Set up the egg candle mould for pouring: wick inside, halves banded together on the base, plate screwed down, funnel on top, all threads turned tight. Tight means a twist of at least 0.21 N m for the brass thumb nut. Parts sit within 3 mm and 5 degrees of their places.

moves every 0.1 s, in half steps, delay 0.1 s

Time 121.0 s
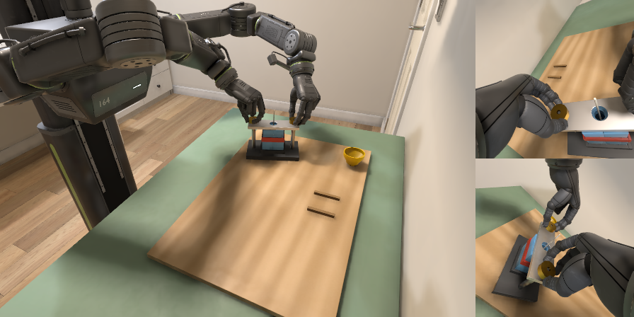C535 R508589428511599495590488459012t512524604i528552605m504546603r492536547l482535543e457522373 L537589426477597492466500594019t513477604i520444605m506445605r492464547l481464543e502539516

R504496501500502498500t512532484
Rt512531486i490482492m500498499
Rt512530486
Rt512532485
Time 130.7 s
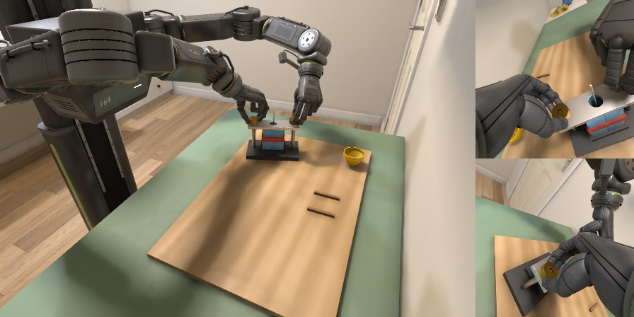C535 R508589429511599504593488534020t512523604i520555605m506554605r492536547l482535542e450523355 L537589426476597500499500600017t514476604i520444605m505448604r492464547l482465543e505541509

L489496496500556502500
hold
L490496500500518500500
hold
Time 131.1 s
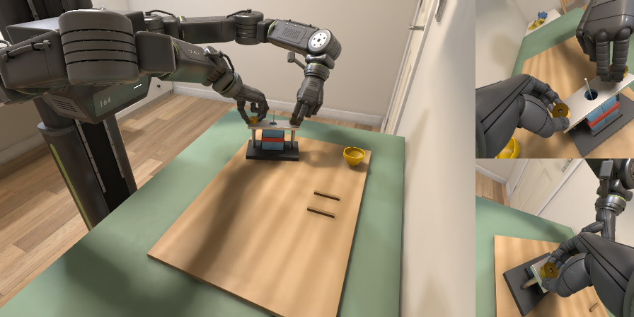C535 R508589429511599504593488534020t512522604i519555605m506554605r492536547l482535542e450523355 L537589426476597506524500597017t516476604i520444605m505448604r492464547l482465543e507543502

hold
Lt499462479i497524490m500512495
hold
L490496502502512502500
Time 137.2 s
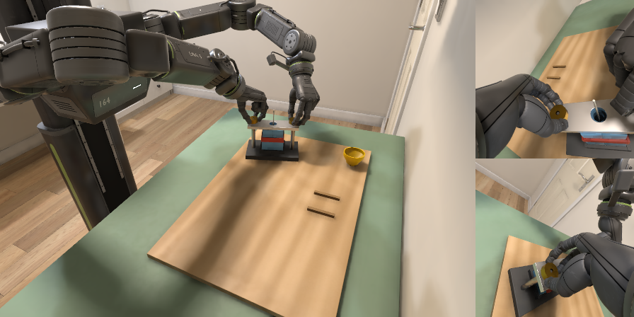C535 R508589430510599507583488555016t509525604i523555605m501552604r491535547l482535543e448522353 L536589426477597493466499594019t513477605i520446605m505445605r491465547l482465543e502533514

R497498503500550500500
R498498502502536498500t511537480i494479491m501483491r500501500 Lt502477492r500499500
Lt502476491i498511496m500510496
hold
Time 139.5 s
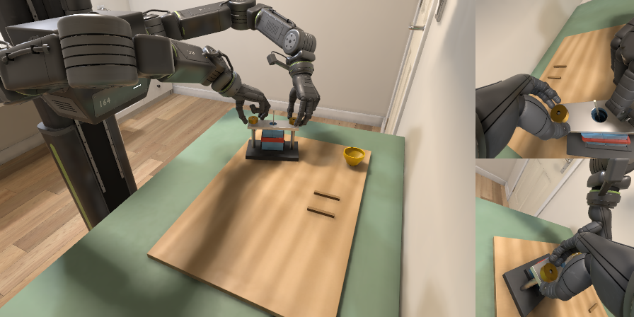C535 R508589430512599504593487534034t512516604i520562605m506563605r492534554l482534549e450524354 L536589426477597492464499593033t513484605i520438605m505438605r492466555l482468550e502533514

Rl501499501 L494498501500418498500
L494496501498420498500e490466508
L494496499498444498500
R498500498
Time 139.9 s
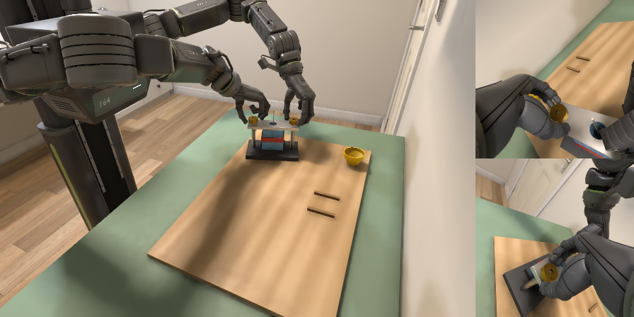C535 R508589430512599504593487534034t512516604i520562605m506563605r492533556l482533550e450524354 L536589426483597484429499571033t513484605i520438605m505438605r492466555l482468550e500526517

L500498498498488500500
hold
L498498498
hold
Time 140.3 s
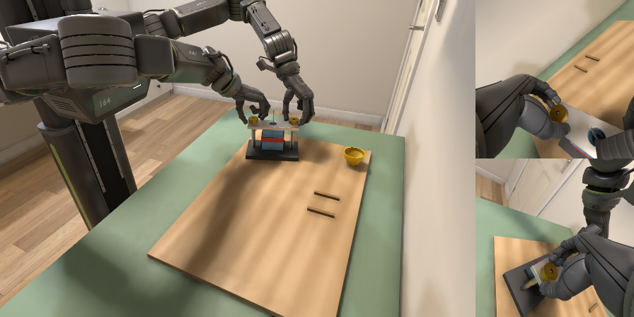C535 R508589430512599504593487534034t512516604i520562605m506563605r492533556l482533550e450524354 L536589426484597482424500564033t513484605i520438605m505438605r492466555l482468550e500526517

Rm500499500 Lt500498500i500501500
R498498498498500500500t500506500i500494500m500494500 Lt500492500i500507500m500506500
Rt500508500i500492500m500492500 L498496500t500487500i500512500m500511500
Rt501511498i500495499m499495498r500500499l500500499 Lt500491500i500511500m500511500
Rt500497500i500499500m500499500l499500500 Lt500493498i500501499m500500499
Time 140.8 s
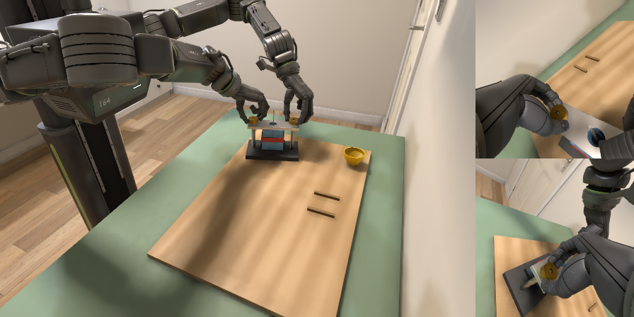C535 R508589430512599504593488534024t512521604i520557605m506557605r492533556l482533550e450524355 L536589426484597482424499564022t513479606i520444606m506444606r492466555l482468550e500526517

Rt500503500i500498500m500499500l500500501 Lt502477491i498508496m499507495r500500498l500499499
Rt502519495i499490498m500491498r500501499l500500499 L496500499t504464482i497515493m499514492l501500498
Rt504534486i498483494m499484493r500500497l501500498 Lt505461479i497518493m499517492r500500497
Rt505538481i497480492m499482491 Ll501500498
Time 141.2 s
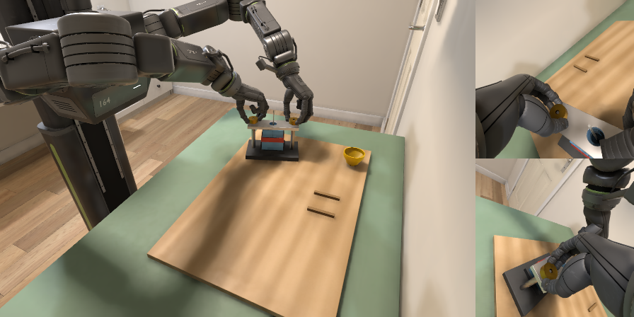C535 R508589430512599503593488534021t512522604i520556605m505555605r492534554l482533550e450524355 L536589426484597482424499564019t514476604i520445605m505444604r492466554l482467548e500526517

Rt505533484i498482493m499484492r500500498l501500498 Lt503462479i497521492m500519492r500500498l500500498
Rt507536481i497479492m499481491r500500498l501500498 Lr500500498l500500498
Rt507535482r500500498 Lr500500498l500500498
Rt507533484i497480493m499483492r500500498l500500498
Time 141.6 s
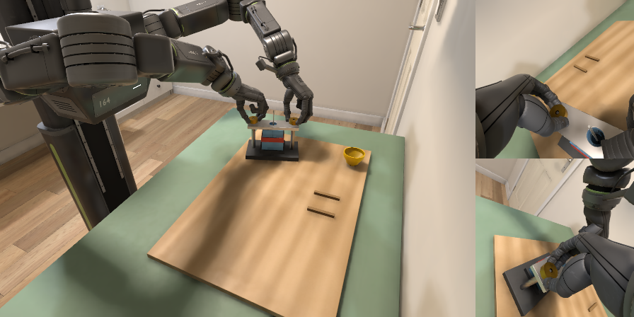C535 R508589430512599504593488534018t511524604i519555605m506554604r492534552l483533547e450524355 L536589426484597482423500564018t515476605i518445605m507444604r492466551l482467546e500526517

Rt507529488i499483494m499485494r500500498l500500498 Lt502461478r500500498l500499498
Rt507528488i499485494m499486494r500500498
Rt506524491i499487496m499488495r500501498l500501498 L498498500502522500500
Rt505522492i499488496m499489495 L500498500502552500500t501461478r500499498l500499499
Rt505521493m499490496 L500496498500558500500
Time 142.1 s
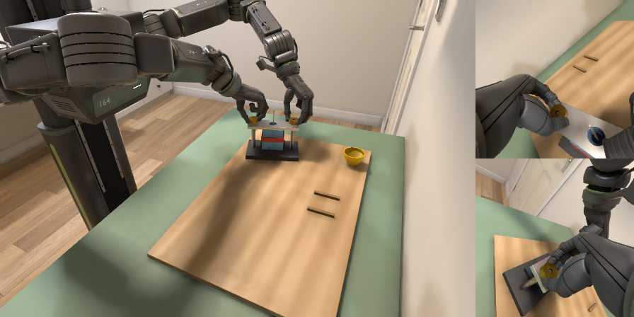C535 R508589429512599503593488534019t511523604i520555605m505554605r492534549l482533544e450524355 L536589426483597483427499568019t516476605i518445605m507444604r492466549l482466544e500526517

Rt505520493i498489496r500501499l500501499 L498496498498542500500
hold
Rt505521493 Lt495461478i500520492m497516493r499499499l500499499
Rt506525491i498488496m500489495r499501499
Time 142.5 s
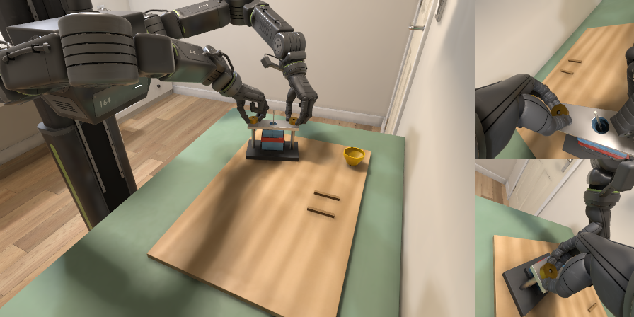C535 R508589430511599503593488534019t512522604i520555605m505554605r492535548l482535543e450524355 L536589426480597487443500582018t520476605i517445605m507446604r492465547l482466543e501529517

Rt506528489i498486495m500488494 Lt493461478
L496496499502510500500
Ri497485495m499487494r500501500 L498498498502536500500
Rt506527489 L498498498500556500500t493462478r500499500
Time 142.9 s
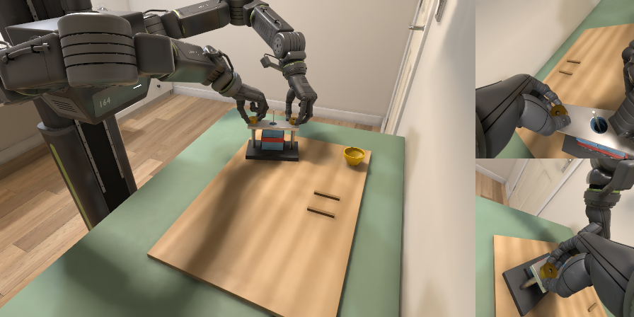C535 R508589429512599503593488534019t512523604i521555605m506554605r491536547l482535543e450524355 L536589426480597488446500584017t519475604i519445605m502447604r491464547l482465542e501530517

L500496498500550500500
L500496500498532500500
Lt490463479m503515493
hold
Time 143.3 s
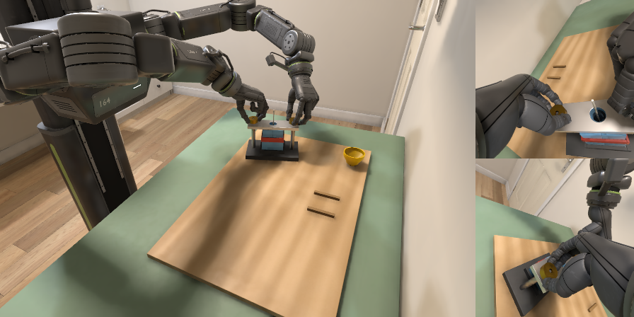C535 R508589430512599503593488534019t511523604i520555605m505554605r492536547l482535543e450524355 L536589426478597492467500594015t520474604i519446605m501447603r491464547l482465542e502534515

hold
Rt507526490i498486495m499488495 L500496498500514500500
L500496498500524502500
hold
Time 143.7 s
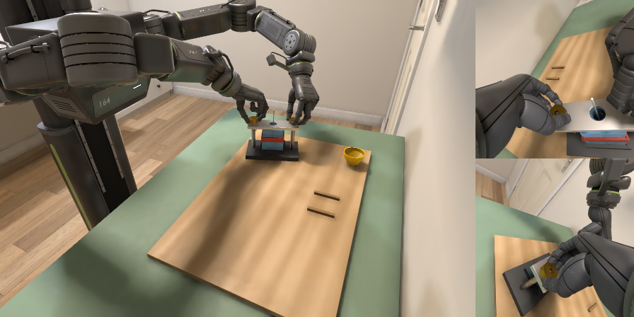C535 R508589430512599503593488534019t512523604i520555605m504554605r492536547l482535543e450524355 L536589426478597493470500595015t521474604i519446605m501447603r491464547l482465542e502535515

L498496498500516502500m503516493
hold
L498496500502504500500
hold
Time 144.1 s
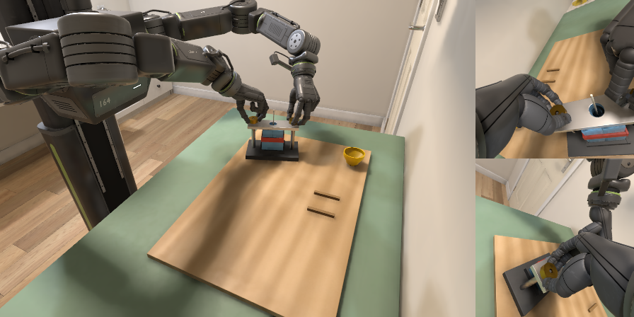C535 R508589430512599503593488534019t512523604i519555605m504554605r492536547l482535543e450524355 L536589426477597494478500597014t521474604i519446605m501447603r491464547l482465542e503536513

hold
hold
L498496498500514500500
L500496498500524500500
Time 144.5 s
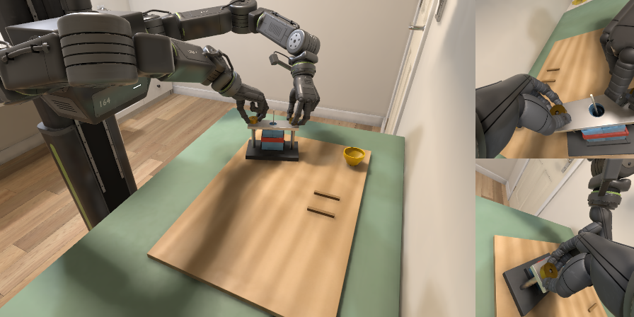C535 R508589430512599503593488534019t512523604i519555605m504554605r492536547l482535543e450524355 L536589426477597495477500597014t521474604i519446605m501447603r491464547l482465542e503536513

L500496498500524502500
hold
L498496498
hold
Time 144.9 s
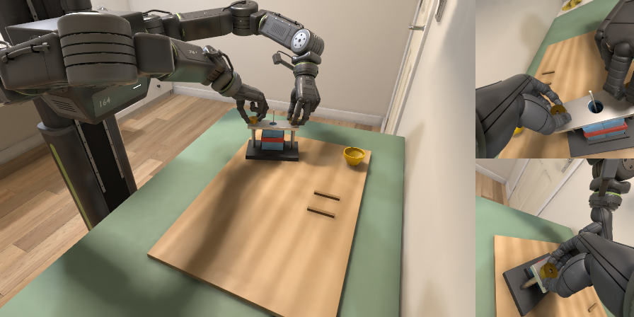C535 R508589430512599503593488534019t512523604i519555605m504554605r492536547l482535543e450524355 L536589426477597497487500599014t521473604i519446605m501447603r491464547l482465542e504537511

hold
Rt504513496i499493498m501494498 Lt496481493i499510497m502510496
Rt500501500i500499500m500499500 Lt500501500i500501500m500501500
Rt500499500i500501500m500501500 Li500499500m500499500
Rt500499500i500502500m499502500 Lt498501500i500499500m500498500
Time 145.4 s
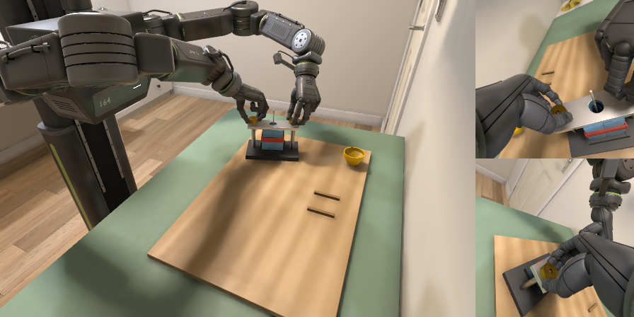C535 R508589430512599503593488534022t511521604i520556605m504555605r492536547l482535543e450524355 L536589426476597497488500599015t524474604i520445605m501448603r491464547l482465542e504537511

R496498499t500499500i500502500m500502500 L496496501t497501500i500498500m500497500
Rt500498500i500503500m500503500 Lt497502500i500498500m500497500
Rt501495500i500505500m500505500r500498502l500500502 Lt494510500i500493500m501491501r500501503l500501503
Rt501496500m501505500r500499503l500499503 Lt491510500i500495500m503489501l500501502
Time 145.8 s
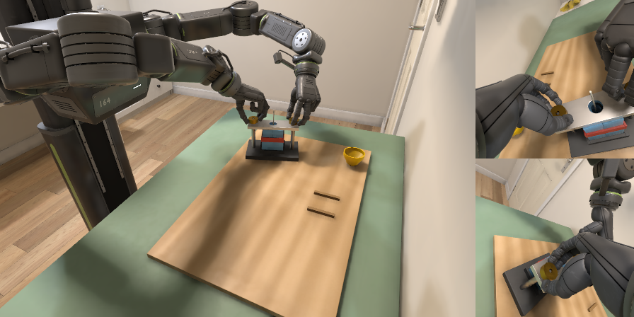C535 R508589430512599503593488534026t511519604i520559605m504558605r492536547l482535543e450524355 L536589426476597497488500599021t522477604i520442605m501443604r491464547l482465542e504537511

Ri500502500r500498506l500498505 Lt491508500i500497500m504492501r500502506l501502505
Lt495502500m503499501r500500503l500501502
Rr500500503l500500503 Lt498499501m502503501r500499503l501502503
Rt501500500r500500502l501500501 Lt499498500m501503500r500500502l501501502
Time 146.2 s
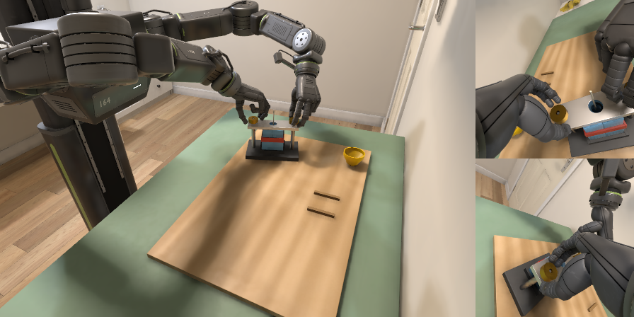C535 R508589430512599503593488534033t512516604i520562605m505562605r492534553l482533548e450524355 L536589426476597497489500599036t513485604i520438605m504435605r491465552l482467547e504537511

Rr500500502l501500501 Lr500500502l501501502
R498498500 L498498498
R498498498508514507500l500500501e503500503 L498498498500486498500r500501501l500500501e497488505
R500498498519542514500 L498498500502462498500
R499500496531568522500 L496498501500452498500
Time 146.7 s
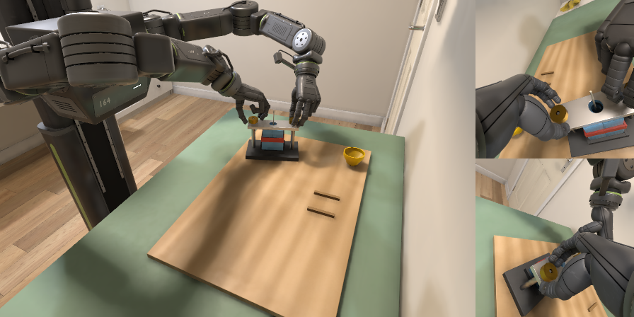C535 R508589430511599504594488533034t513516604i520562605m505562605r492534555l482533549e450524355 L536589426476597497487500599033t513483604i520438605m505438605r492465554l482468549e504537511

R499500494538582523500e510526506 L496498501500462500500r500500501l500499501
R497500495534572517500 L496498499r500500501
R499500496523548509500
hold
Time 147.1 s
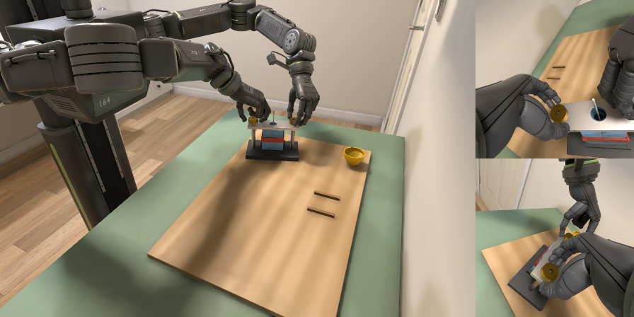C535 R508589430504598520600497493034t513516604i520562605m505562605r492534555l482533550e452527356 L536589426478597492466500594033t513483604i520438605m505438605r492466555l482467550e502534515

hold
hold
hold
R496498499t500502500i500497500m500497500 L498500500t500498500i500503500m500502500
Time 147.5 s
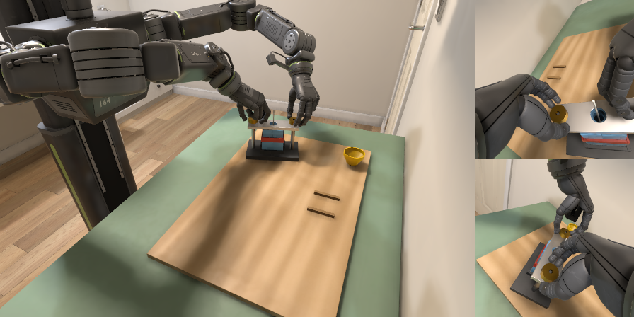C535 R508589430504597524598500483034t513516604i520562605m505562605r492534555l482533550e452528356 L536589426477597492466499594033t513483604i520438605m505438605r492466556l482467550e502534515

Rt500508500i500492500m500492500 Lt500492500i500505500m500508500
Rt500511500i500488500m500488500 Lt500491500i500505500m500505500
R498498498t500511500i500494500m500493500 Lt500496500i500505500m500505500
Rt500505499i499496499m500497499 Lt500501500m500501500
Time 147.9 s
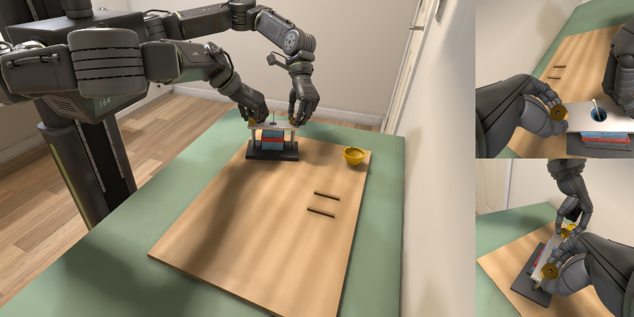C535 R508589429504597524598500483022t513522605i520556606m505555606r492534555l482533550e452528356 L536589426477597492466499594023t513478605i520442606m505442605r492466556l482467550e502534515

Rt502521492i498489495m500491494r500500498l500500499 Lt501486496i499508498m500508497r500500499l500500499
Rt504534483i497481492m499483491l501500498 Lt503470488i498514495m499515494r500500497l500500498
Rt505537480i497479491m499482490r500500498 Lt504466484i498517493m499517492l501500498
Rt505538479i497478491m499481490r500500498l501500498 Lt503472488i498513495m500513494l501500498
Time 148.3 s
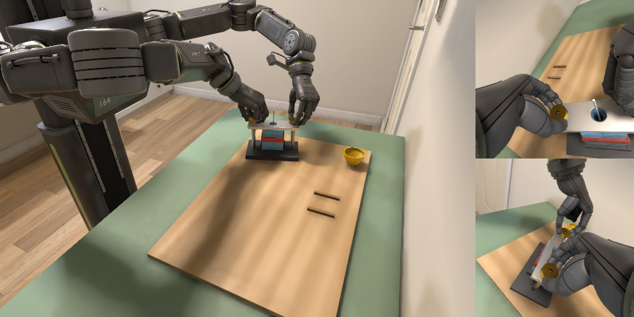C535 R508589430504597524599500483019t512524604i519555605m504554605r492534553l482533548e452528356 L536589426477597492466499594019t512476604i520444605m504444605r492466554l482467549e502534515

Rt506537480i498477491m500481491r500500498l500500498 Lt503474489r500500498l501500498
Rr500500498 Lt503475490m501512495r500500498
Rr500500498l500500498 Lt503476490i498513496r500500498l500500498
Lt503474489r500500498l500500498
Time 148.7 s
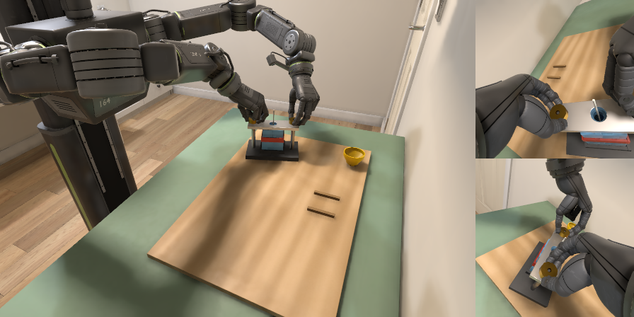C535 R508589429504597524598500482018t514523604i523554605m508554605r492534551l482533546e452528355 L536589426477597493466499594019t512477604i520445605m505444605r492466552l483467547e502534515

R497496505500504500500i494479491r500500498l500501498 Lt504470487i498514495m499514494r500500498
R497496503500530500500 Lt504470486i498515495r500500498l500500498
R495496505500554500500e518484543 Lt504469486m499515494r500499498
R495496505502552498500t504537481i492480492r500501498l500501499 Lt504470486m500514494l500499499
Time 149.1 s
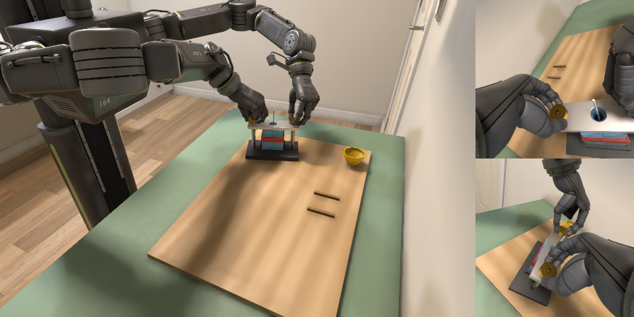C535 R508589429505597523597501474018t513523604i525554605m509554605r492534549l482534544e452528356 L536589426477597493466499594019t512476604i521445605m504444604r492466549l482467544e502534515

R497496503 Lt504471487i497514495l500499499
R496496501500514498500t509535483i494482493m495481490l500501499
Rt511534483i498481492r500501499 Lt504473488r500499499l500499499
Rt512535482 Lt503473489i497514495m500513495
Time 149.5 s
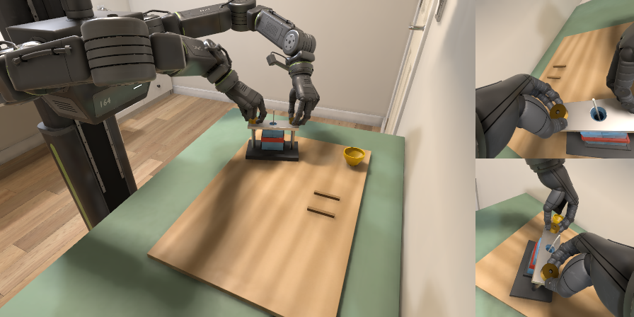C535 R508589430510597522590500457017t508524604i520554606m504554606r492535548l482535543e454526362 L536589426477597492466499594018t513476604i521445605m505444604r492465548l482466543e502534515

Ri496479491 Lt503474489i497513495
R498498500502516500500t511536480i495477490m504487493r499501500e504484520 Lm500512495r499499499
R498498500502546500500t511537480m504488494 Li497513496
R498498500500556498500i497476489e519486559
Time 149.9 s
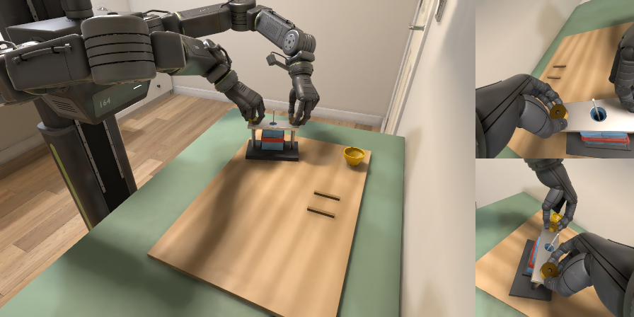C535 R507589429511597521588500453015t511525603i522555606m503550604r491536547l482535543e454526362 L536589426478597492466499594019t512476604i521445605m504444605r491464547l482465543e502534515

R499496504500544498500t510536480m500486493
Rt512534482
hold
Rt515532483i494478490m503487493 Lt504475490
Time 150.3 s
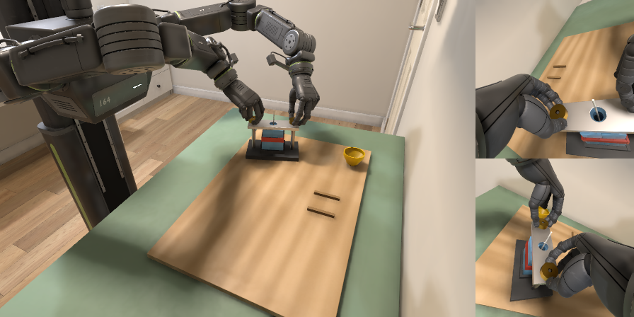C535 R508589430516597518576500435013t507526603i523554605m501550604r491536547l482535543e457524369 L536589426478597492466500594019t512476604i520444605m504444605r491464547l482465543e502534515

Rt516532483
Rt513525490i496482493m503490495 Lt503481494i498510497m500509497
Rt503510497i505492498m499497498 Lt501493498i499503499m500503499
R500498502500500500500t497500499i506500500m497500500 Lt501500500i500499500m500499500
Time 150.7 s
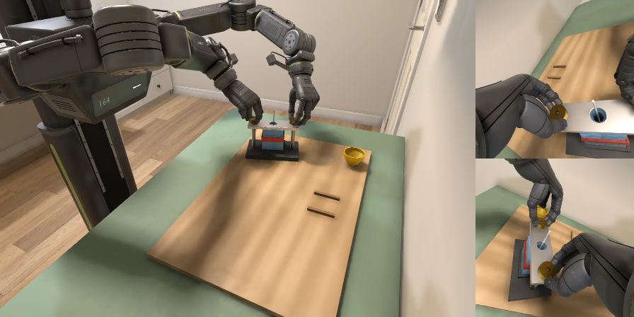C535 R507589429516597518576500435015t510525603i516555605m504550604r491536547l482535543e457524369 L536589426478597492466499594020t512477604i520445605m504444605r491464547l482465543e502534515

R498498502500498500500t497500499i504501500m497502500 Lt500501500i500498500
R498498502t498500500i502501500m498503501 Lt500501500i500498500m500498500
Rt499499500i502501500m499504501 Lt500501500i500498500m500498500
Rt501495500i501504499m499506500r500499501l500500501 L496496499t500506500i500495500m500494500r500501501l500500501
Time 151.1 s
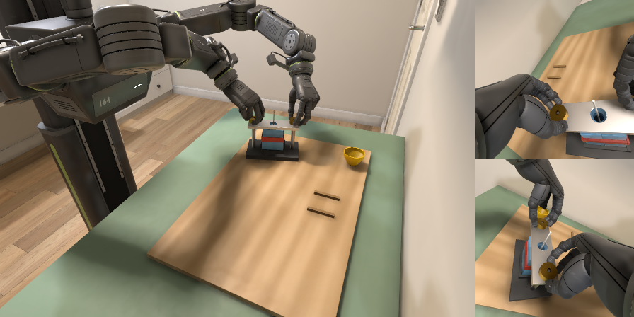C535 R508589430515597518576500435019t507523603i522558606m501551604r491536547l482535543e457524369 L536589426477597492466499594024t512479604i520442605m504442605r491464547l482465543e502534515

R493488497t504490501i500508500m501510501r500500503l500500502 L496484499t501511500i500490500m501489500
R490478490498500502500t505492501i498506500m502509501r500498505l501498504e493480497 L502470498t501515500i500485500m501485500r500502505l500502504
R473462471493500506500t504496501i498503500m502507501r500499503l500499502e479446490 L524450489503496495500t501517500i500484500m501484500r500501503l500501503
R455452450488500511500m503503500r501498503l501498504e464414485 L552444474504490489500t500512500m500490500r500501506l501501505
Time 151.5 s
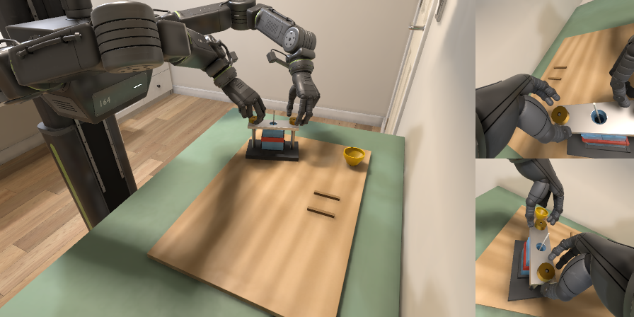C535 R507587429515597518576500435036t511515604i521564605m502561605r491535551l482534546e456523369 L536586426477597492466499594049t513491604i520429606m505429605r491466550l481466545e502533515

R435444428483500514500i499499500r500499503e443386482 L585468459507482484500
R424442412479500517500m502501500l501499503e427372483 L611506447508476480500m500499500r500500504l501501503e526494402
R421444411480500519500t501500500r500500502e418376489 L623546443511474477500l500500501e528514383
R427450418481500516500e417390495 L625572442511474477500l500500501e524534374
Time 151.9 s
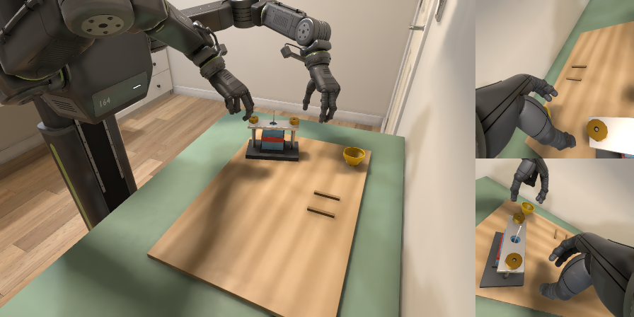C535 R497579417508599509576499435037t512515604i520564605m505563605r491533554l482532549e449507366 L551583420485599494457499590066t512500604i520421605m505421605r491466555l482467549e505530506

R443460437485502514500r500500501e433418500 L611586447511476477500e518550373
R460472456490502510500e451446502 L599586454508480480500e509560379
R476484474e474470504 L572570466507486484500
R487492488497500505500e488488503 L548548477504490489500
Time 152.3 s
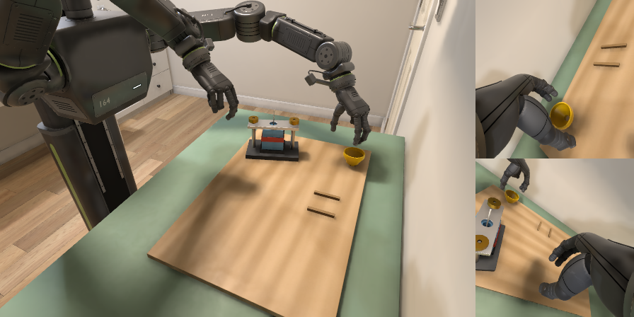C535 R488573407501600501576500435037t513515604i520563605m505564605r492533555l482532550e437491366 L569596411496600499446499584066t512500604i520421605m505421605r491466555l482467550e508536486

L526528488
L513516493503496493500
hold
L500502500502498498500
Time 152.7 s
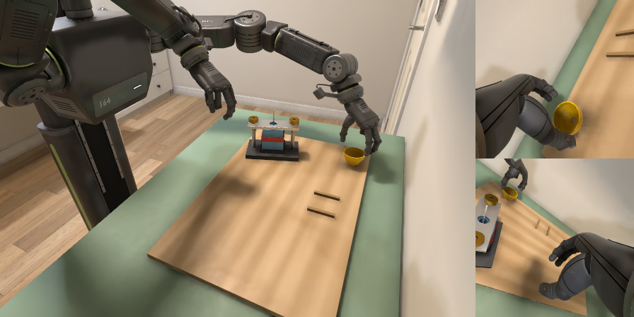C535 R487572406500600500576500435037t513515604i520563605m505564605r492533555l482532550e435489366 L574601409500600500443500582066t512500604i520421605m505421605r491466555l482467550e508542477

hold
L496500501
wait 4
L496496501
hold
hold
hold
L496502501
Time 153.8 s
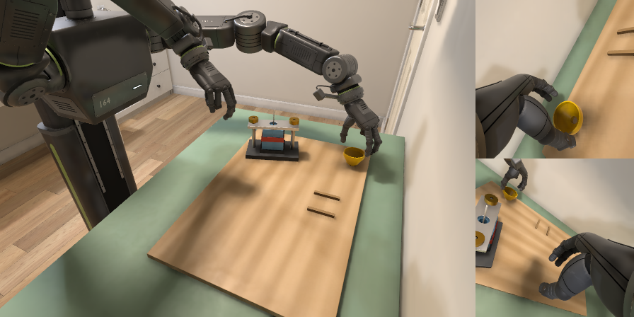C535 R488572406500600500576500435037t513515604i520563605m505564605r492533555l482532550e435490366 L575601409500600501443499582066t512500604i520421605m505421605r491466555l482467550e508542477

L496508501
L496518501
L496526501
L496524501
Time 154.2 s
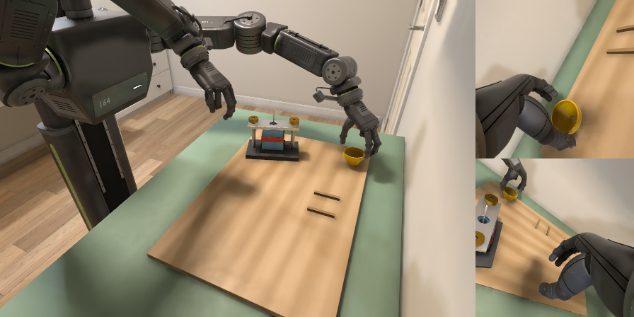C535 R488572406500600500576500435037t513515604i520563605m505564605r492533555l482532550e435490366 L575603409500600501443499582066t512500604i520421605m505421605r491466555l482467550e508543477

L496516501498500500500
L496508499
L496506499
hold
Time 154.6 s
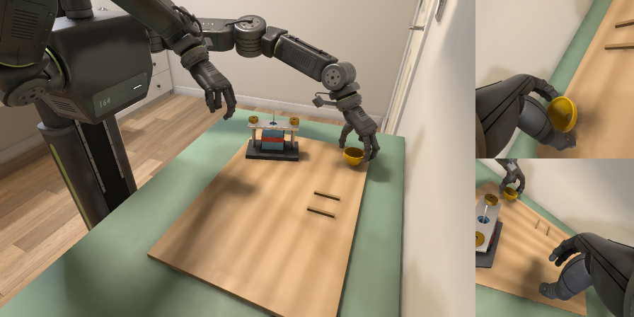C535 R488572406500600500576500435037t513515604i520563605m505564605r492533555l482532550e435490366 L575606409500600500443500582066t512500604i520421605m505421605r491466555l482467550e508545477

L496500501
hold
hold
hold
Lt500496500i500502500m500503500
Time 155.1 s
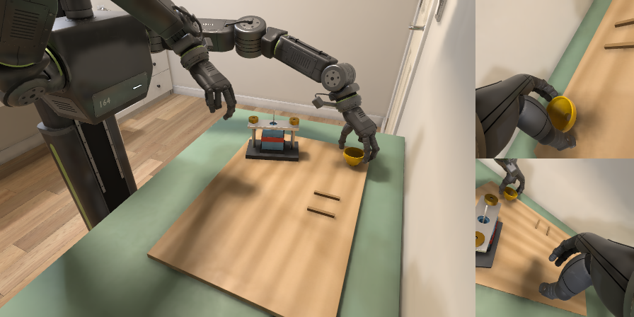C535 R488572406500600500576500435037t513515604i520563605m505564605r492533555l482532550e435490366 L575607409500600500443500582066t512500604i520421605m505421605r491466555l482467550e508545477

Lt500491500i500508500m500508500
Lt500488500i500511500m500511500
Lt500496500i500501500m500502500
Lt500492500i500503500m500503500r500500498l501500499
Lt501488499i499504500m500505499l501500498
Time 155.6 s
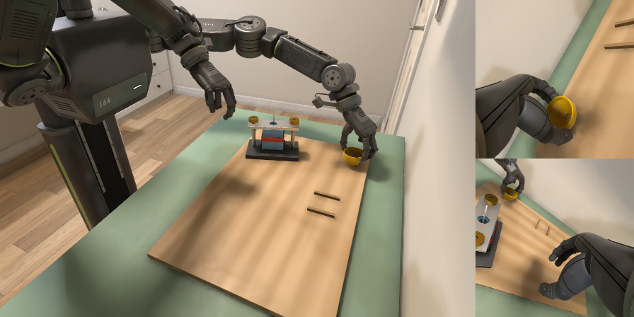C535 R488572406500600500576500435037t513515604i520563605m505564605r492533555l482532550e435490366 L575607409500600500443500582051t512492604i520428606m505428605r491466555l482467550e508545477

L496496499t501488499r500500497
L490486502500504500500t501488499i499506500m500507499l501500498
L479472507500508500500i500507500m500508499r500500498l501500498
L454446516500518500500r500500498
L430424525500528500500t500488499m500507499r500500498l500500498
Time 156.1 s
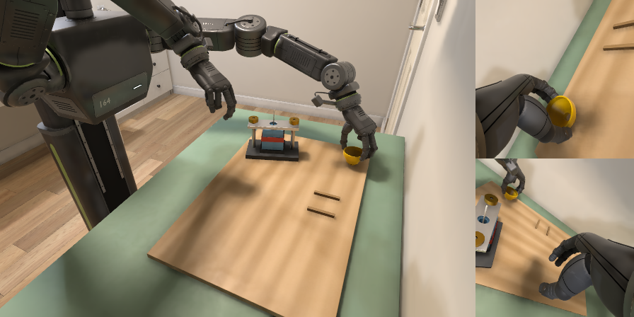C535 R488572406500600500576500435037t513515604i520563605m505564605r492533555l482532550e435490366 L574605410500600500444500583048t513490604i520429606m505429605r491466552l483467547e508544478

L407404532500538500500e496432597
L392394538500546500500r500500498l500500498
L380394542500550502500
L372396544500554502500
